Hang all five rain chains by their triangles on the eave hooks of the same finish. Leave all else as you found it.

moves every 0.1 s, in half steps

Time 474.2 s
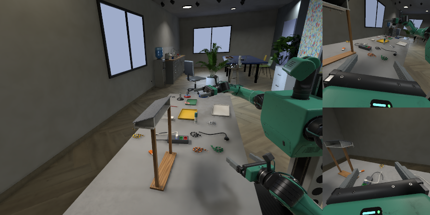C521 R560584543403510479478493597110e670606623 L578621404474510596597506525110e662676335

R503498499 L503498499
R503496499 L503496499
R503490499e500490500 L501490498e499492502
R503482499e500482500 L501484498e499484502
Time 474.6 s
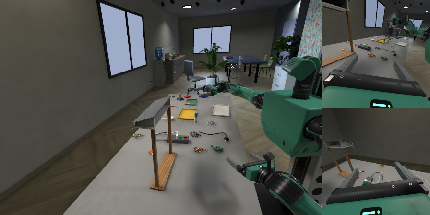C521 R560583543403510479478493597110e670606623 L578620403474510596597506525110e661675335

R503474499e500474500 L503476499e500476500
R503468499e500466500 L503468499e500470500
R503460499e500458500 L502460501e499462502
R503454499e500452500 L502454501e497456501
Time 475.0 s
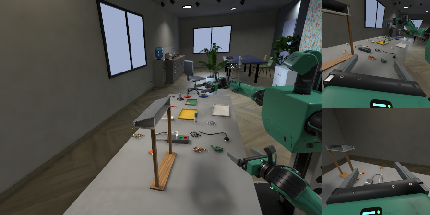C521 R560576543403510479478493597110e670599623 L578612404474510596597506525110e661669335

R503448499e497450501 L503448499e495454497
R503448499e497448501 L501448498e493454495
R503450499e500450500 L501452498e495456497
R503458499e500458500 L503460499e500460500
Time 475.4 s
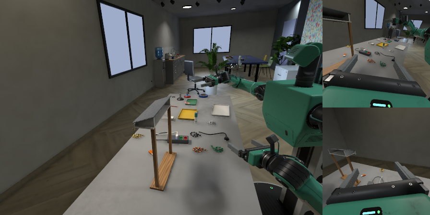C521 R560565543403510479478493597110e670588623 L578602404474510596597506525110e660659335

R503460499e500460500 L503460499e501462503
R503458499e500456500 L503458499e499460502
R503456499e500454500 L501456498e498458499
R503456499e500456500 L501458498e500458500
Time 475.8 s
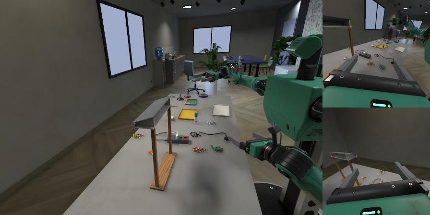C521 R560556543403510479478493597110e670580623 L578593403474510596597506525110e660650335

R503456499e500456500 L503458499e499458502
R503458499e500456500 L503458499e500458500
R503456499e500456500 L503456499e498458499
R503456499e498456499 L503456499e497458501
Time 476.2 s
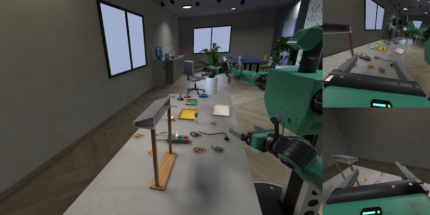C521 R560548543403510479478493597110e670571623 L578585403474510596597506525110e660641335

R503458499e500456500 L503458499e499460502
R503460499e500458500 L503460499e501460503
R503456499e500456500 L503458499e500458500
R503456499e500456500 L501458498e500458500
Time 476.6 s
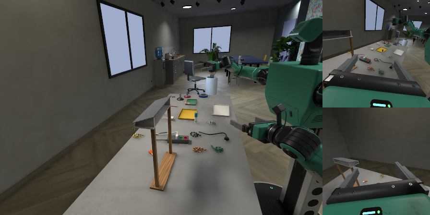C521 R560538543403510479478493597110e670562623 L578575404474510596597506525110e661632335

R503456499e500456500 L501458498e497458501
R503454499e500454500 L503454499e497458501
R503458499e500456500 L503456499e499458502
R503456499e500454500 L503456499e498456499
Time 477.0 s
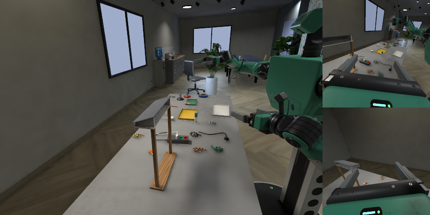C521 R560530543403510479478493597110e670553623 L578567403474510596597506525110e661623335

R503456499e500454500 L503458499e500458500
R503456499e500454500 L503456499e497458501
R503456499e500456500 L501458498e497458501
R503456499e500454500 L503456499e497458501
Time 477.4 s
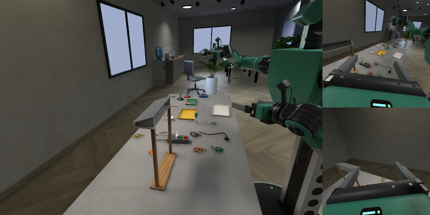C521 R560521543403510479478493597110e670543623 L578558403474510596597506525110e660613335

R503458499e500456500 L503458499e500460500
R503456499e500456500 L503456499e498458499
R503458499e500458500 L503460499e500460500
R503460499e500458500 L503460499e499460502
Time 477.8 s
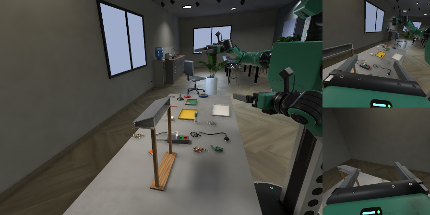C521 R560511543403510479478493597110e670534623 L578548404474510596597506525110e661604335

R503462499e500460500 L503462499e501462503
R503466499e500464500 L501466498e502462504
R504472498e500470500 L501474498e505468503
R504480498e500478500 L503482499e503478502
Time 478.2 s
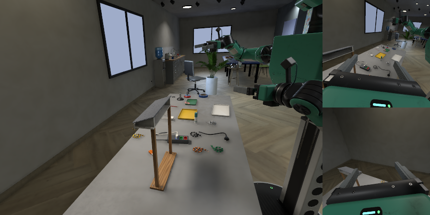C521 R560505543403510479478493597110e670527623 L578541404474510596597506525110e661597335

R503488499e500486500 L503488499e499490502
Re498490499
hold
hold
hold
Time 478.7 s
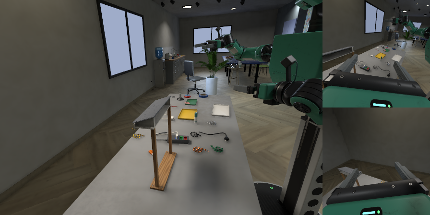C521 R560504543403510479478493597110e670526623 L578541404474510596597506525110e662595335

hold
B499503493
B497508482
B495513469
B493517458
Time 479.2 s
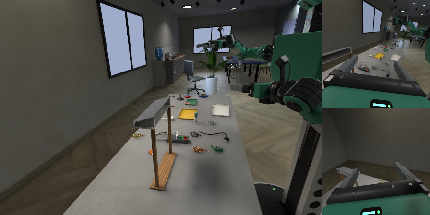C521 R563504546402511483482493598110e680526621 L577541406478511597597506522110e656595334

B491522447
B490526438
B489529431
B489531426
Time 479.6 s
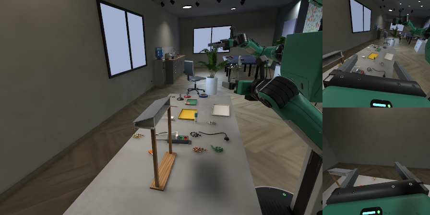C521 R587504557401510502501493600110e712526610 L573540418497510599600506502110e638595332

B488533423
B488532424
B489531427
B490529432
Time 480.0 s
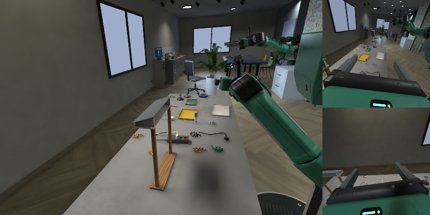C521 R613504564403510522521493598110e750526587 L571541430517510598598506482110e615595334

B490526438
B491522447
B493517458
B495512469
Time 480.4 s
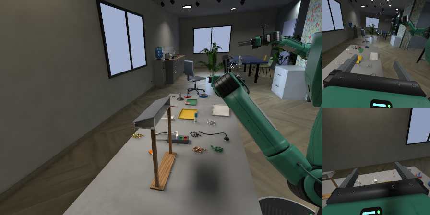C521 R637504566409510540539493592110e774526567 L571541442535510593593506464110e599595338

B497507482
hold
hold
hold
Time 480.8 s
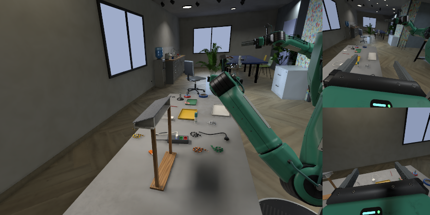C521 R642504566410510543542493590110e778526562 L571541444538510592592506461110e596595340

hold
hold
hold
hold
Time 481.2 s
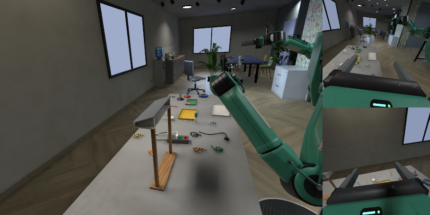C521 R642504566410510543542493590110e778526562 L571541444538510592592506461110e596595340

hold
hold
R504502505497502501500
R505510521494506501500
R507522539492510502500e497524498
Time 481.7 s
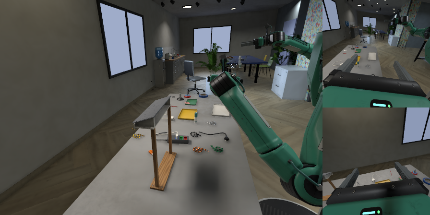C521 R642505568411511544544495590110e778527562 L571541444538510592592506461110e596595340

R509536557487516501500e494534498
R510550570481520499500e488546499
R509568579478522500500e489556498
R507588582474524499500e481568496
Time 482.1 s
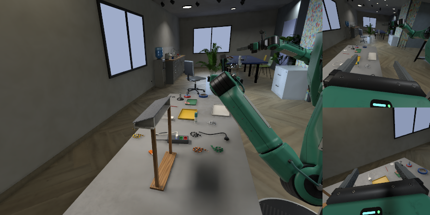C521 R643516583418517554556507583110e776538562 L571541444538510592592506461110e596595340

R502606582471524497500e473572496
R494622571470524494500e463576497
R482640558470524491500e450580499
R469654542469522488500e438584499
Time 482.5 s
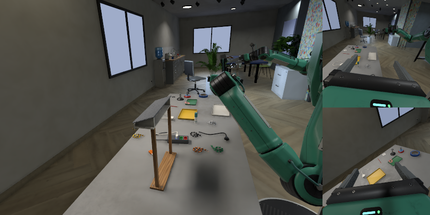C521 R642543600429533562570521568110e769554561 L571541444538510592592506461110e596595340

R455662520470518487500e427584496
R442662496473514483500e417578497
R430658474476510481500e407570497
R421646456479506481500e401562495
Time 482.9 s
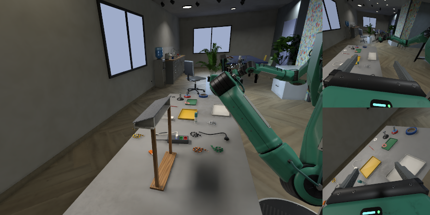C521 R629579601442554561580525555110e751571560 L571541444538511592592506461110e596595340

R419632442485504480500e398552493
R417618431490500479500e394542492
R419598427495498479500e398532493
R425580426499496480500e402522494
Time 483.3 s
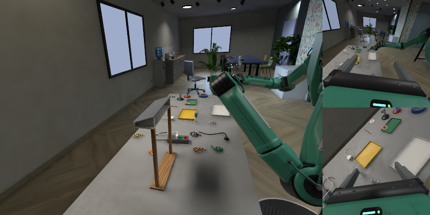C521 R611605588452567556584517552110e730581558 L571541444538510592592506461110e596595340

R434564430502494482500e409514491
R442550436506494485500e419510490
R451536447506496487500e431504491
R462526457505496489500e442500492
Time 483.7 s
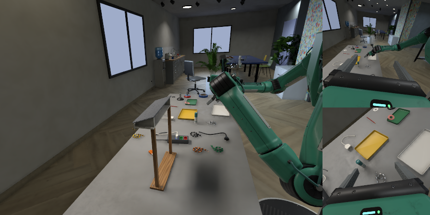C521 R598617574458571557583505555110e712583557 L571541444538510592592506461110e596595340

R472516466505496493500e457498495
R485510480503496495500
R492502490
R501500496500500500500
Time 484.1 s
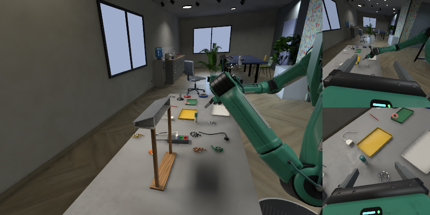C521 R593620570460571558582500557110e706583556 L571541444538510592592506461110e596595339

hold
hold
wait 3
R504496501
hold
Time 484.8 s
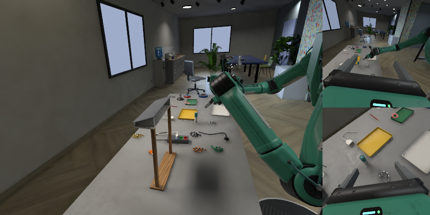C521 R593620570460571558582500557110e706583556 L571541444538510592592506461110e596595339

hold
hold
R502510501500500500493
R499526504500500500472
R496548509
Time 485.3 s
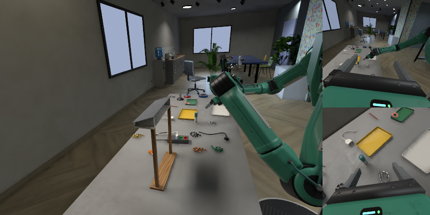C521 R593623570460571558582500557085e706583555 L571541444538510592592506461110e596595339

R493566514500502500475
R491578516
R491582516502502501478
R494580515
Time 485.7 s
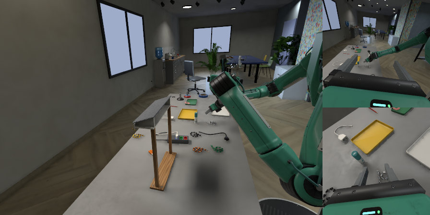C521 R591639574461571559583500555040e704587551 L571541444538510592592506461110e596595340

R494572513499500502492
R495554511
R498534506500502500500
R501514503
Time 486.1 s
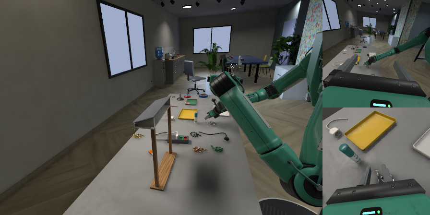C521 R589652576461571559584500555032e701590547 L571541444538510592592506461110e596595339

hold
hold
hold
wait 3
R501510503500498500495
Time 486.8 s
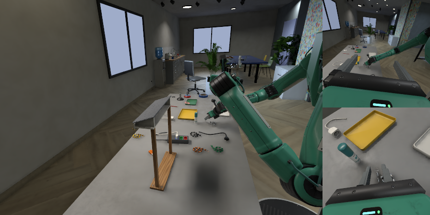C521 R589652576462571559584500554032e700590547 L571541444538510592592506461110e596595339

R498522506500498500491
R495530507
R497532505
R499526504
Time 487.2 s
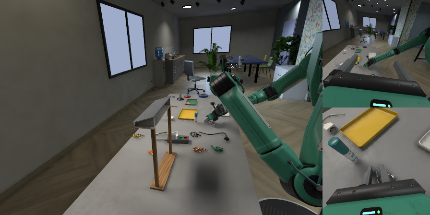C521 R588660578461571559583500555023e698592545 L571541444538510592592506461110e596595339

R500514500
R503504499
R503502499
hold
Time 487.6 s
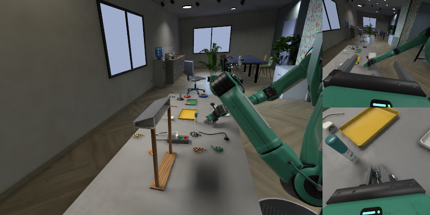C521 R588660578461571559583500555023e697592544 L571541444538510592592506461110e596595339

R503502499500500500484
hold
hold
hold
hold
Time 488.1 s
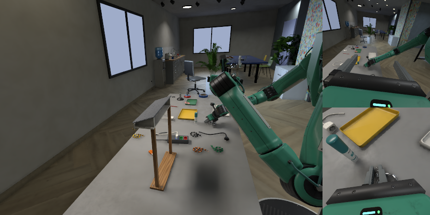C521 R588660577461570559583500555013e697592544 L571541444538510592592506461110e596595339

hold
R507496500 L504510505497498501484
R508486498 L505524511494496501469
R507464493 L506546519491492503500
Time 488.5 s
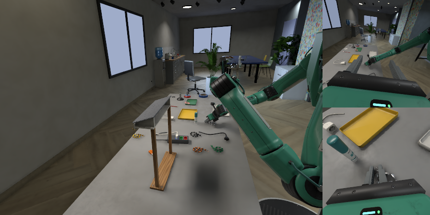C521 R589659577461571559583500555013e698592545 L571545446536513592593506463079e597596339

R509444487 L506568526485488504482
R514424483 L508586535479484505500
R516408480 L506598541478482504485
R514400480502496501500 L506604541478482504500e523514501
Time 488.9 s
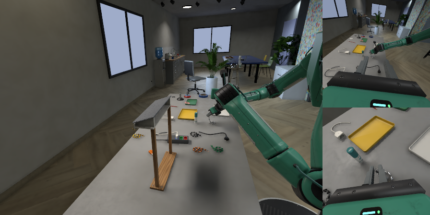C521 R591641573460570559583500556013e703589550 L572565454525528593596504473047e602597336

R510396482502492501500 L506604541477482506485e523516509
R507390490502488501500 L506604541476482503500e520516514
R506388492502484501500 L506606541476482503500e519518518
R506390492503480502500 L506604538476482503500e521524526
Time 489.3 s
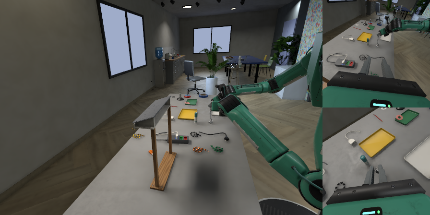C521 R592618570454569556577500564013e708582557 L573588463512544589599503485032e607601339

R507388490502480504500 L506606538474480502500
R513390485502480504500 L506604538476480500500
R519394479503480502500 L506604538477480499500
R529400472503480502500 L507602536477482499500
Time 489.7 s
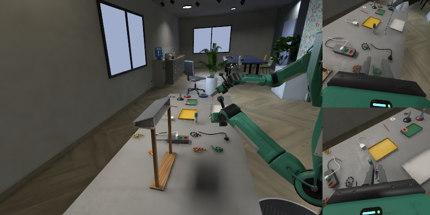C521 R596595567444567550566500575013e713572565 L575611472500559580600501499032e613607346

R535402466502480504500 L507604536477482499500e535532558
R543408459502480504500 L507602536475480497500
R548414455502480504500 L508600535478482497500
R553416451502480504500 L505600532481484496500
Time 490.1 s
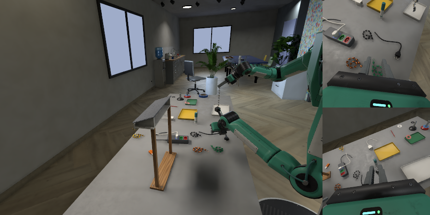C521 R605576558435564542554500584013e722563570 L576634480492572569599500512032e620613359

R553420451502482504500 L503594527485488497500
R551428455502482504500 L502584521490492500500
R543440459501486503500 L499568516494496501500
R530458470499490502500 L499544509
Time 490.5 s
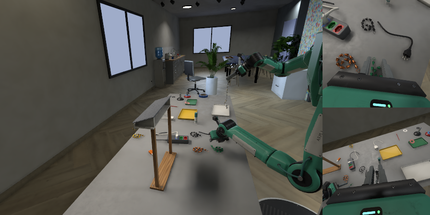C521 R615561549429562535544500590013e730555573 L576651485489577563599500517032e624615366

R517474483500494500500 L499526504
R507486490500496500500 L499512502
hold
hold
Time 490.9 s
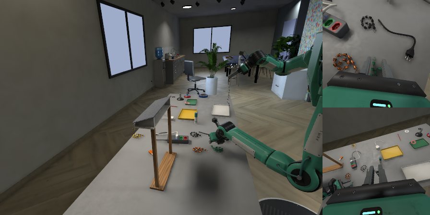C521 R617559547428562533542500591013e732553574 L576654485489577563599500517032e624616367

L502498497
hold
hold
hold
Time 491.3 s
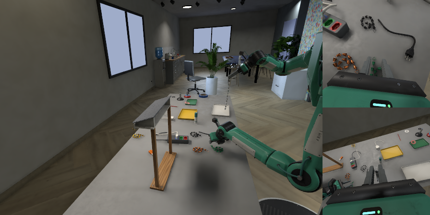C521 R617559547428562533542500591013e732553574 L576653485489577563599500517032e624616367

hold
hold
R499498494
hold
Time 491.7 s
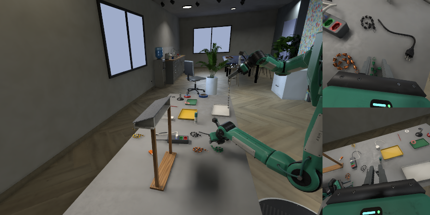C521 R616559547428562533542500591013e732553574 L576653485489577563599500517032e624616367

L499496497
Le505502506
L501498498
L503500499500500500497
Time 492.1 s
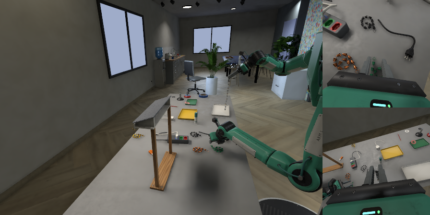C521 R616559547428562533542500591013e732553574 L576653485489577563599500517032e625616367

L499504502
L495510504500500500495
L492518509
L491524513
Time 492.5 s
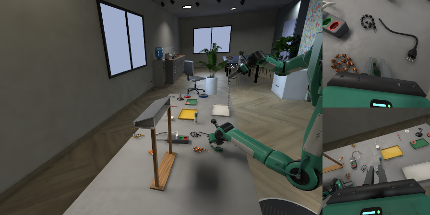C521 R616559547428562533542500591013e732553574 L575657487489577563599500517024e625616369

L492524512
L497522505
L500514500
L501508498
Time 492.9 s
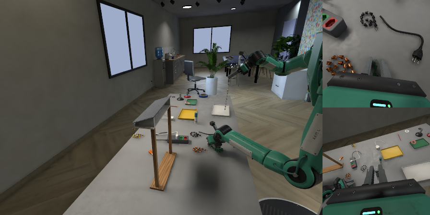C521 R616559547428562533542500591013e732553574 L574661488489577563599500517024e624616371

hold
L501500498
L501498498501500498483
hold
